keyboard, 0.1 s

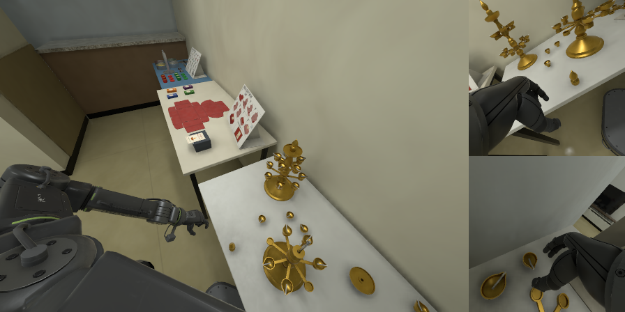R 545 716 -219, 19 97 -14, -62 1 -78, 50, tips 12 8 105, 20 71 106, 5 70 106, -8 34 55, -18 33 50. L -144 683 234, 10 98 -19, -88 0 -48, 25, tips 13 -13 105, 13 -66 105, 5 -37 62, -9 -34 55, -18 -33 49. Base. Camera 1511, 0 72 70, 100 0 0

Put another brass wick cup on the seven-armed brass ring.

R> s1
